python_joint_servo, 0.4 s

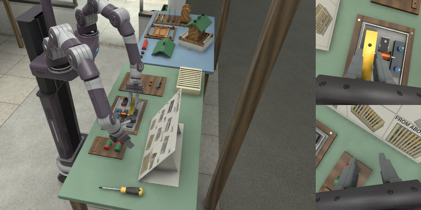R joints 41 49 36 65 -135 -37 -124, 465 -420 115, 30 29 -91, 70 -72 0, 44. L joints -29 49 39 73 89 28 38, 416 -131 96, 2 -55 -84, -100 -4 1, 25. Torso joints 880. Base. Camera 701 -1195 1074, -10 74 -66, 98 17 5
right.servo_j([0.721, 0.854, 0.632, 1.132, -2.358, -0.640, -2.160])
right.gripper.move(0.044)
left.servo_j([-0.509, 0.855, 0.680, 1.272, 1.556, 0.492, 0.656])
left.gripper.move(0.025)
torso.move(0.880)
base.move(0.000, 0.000, 0.000)

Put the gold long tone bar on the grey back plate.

right.servo_j([0.720, 0.853, 0.632, 1.132, -2.358, -0.640, -2.160])
right.gripper.move(0.045)
left.servo_j([-0.569, 1.013, 0.603, 1.153, 1.512, 0.488, 0.723])
left.gripper.move(0.016)
